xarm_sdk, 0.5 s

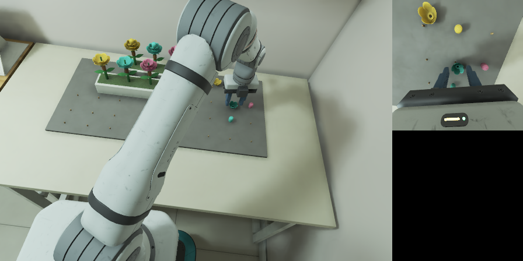R 608 -275 43, 0 0 -100, 19 -98 0, 42. Base. Camera 13 -130 738, 54 -2 -84, 9 -99 8
arm.set_servo_cartesian([608.0, -275.2, 43.2, -179.9, 0.1, 10.8])
arm.set_gripper_position(324)
base.move(0.0, 0.0, 0.0)

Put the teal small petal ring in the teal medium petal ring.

arm.set_servo_cartesian([607.3, -274.7, 36.5, -179.9, 0.0, 10.8])
arm.set_gripper_position(301)
base.move(0.1, 0.0, 0.0)
